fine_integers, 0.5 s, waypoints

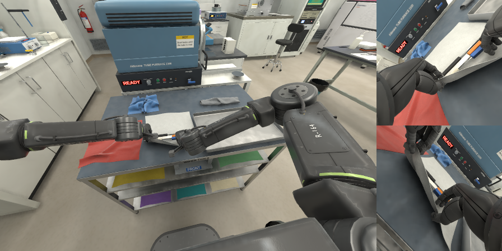R 483 -46 16, 12 2 -99, 97 19 12, 22, tips 13 23 104, 18 57 105, 4 59 105, -10 57 102, -23 59 92. L 514 94 52, 0 0 -100, -99 13 0, 0, tips 13 -38 102, 18 -49 105, 3 -46 104, -11 -44 102, -23 -46 92. Base. Camera 133 -15 512, 68 -13 -72, -19 -98 0
48320,-4587,1571,19429,23652,1412,2205,1298,2345,10394,1761,5705,10516,353,5916,10488,-1033,5693,10239,-2342,5876,9203,51411,9397,5245,20654,-23655,7,0,1307,-3836,10186,1846,-4939,10515,314,-4625,10360,-1071,-4398,10232,-2274,-4571,9184,0,0,0

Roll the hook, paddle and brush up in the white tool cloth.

48862,-4631,1557,19658,23631,1308,0,1422,4162,9872,1760,4656,10218,354,5403,10376,-1033,5205,10242,-2352,5288,9206,51427,9406,5257,20654,-23662,17,19,1399,-4819,9734,1751,-4051,10206,337,-4498,10288,-1072,-4389,10232,-2279,-4564,9185,-2,-20,-1
